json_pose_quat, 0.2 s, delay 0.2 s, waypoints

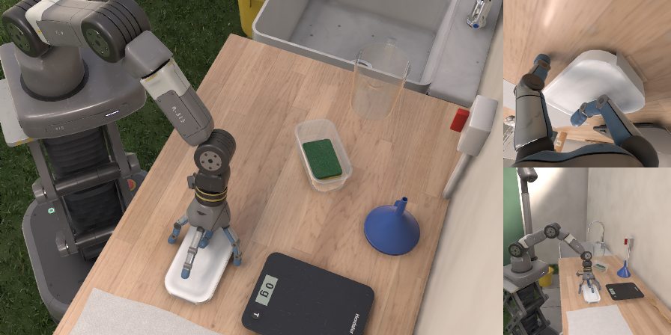R 501 165 19, 33 -23 -92, 69 72 7, 126, tips 0 -71 123, -18 0 91, 0 68 123, -95 0 109. Camera 1084 -30 1224, -50 25 -83, 39 92 3
{"arm": {"position": [0.501, 0.165, 0.019], "rotation": [0.200, 0.373, 0.905, -0.047], "gripper": 0.126, "thumb": [0.000, -0.071, 0.123], "index": [-0.018, 0.000, 0.091], "middle": [0.000, 0.068, 0.123], "ring": [-0.095, 0.000, 0.109]}}

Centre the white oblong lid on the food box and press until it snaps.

{"arm": {"position": [0.501, 0.164, 0.020], "rotation": [0.201, 0.377, 0.903, -0.047], "gripper": 0.094, "thumb": [0.000, -0.051, 0.126], "index": [-0.018, 0.000, 0.086], "middle": [0.000, 0.053, 0.126], "ring": [-0.095, 0.000, 0.110]}}
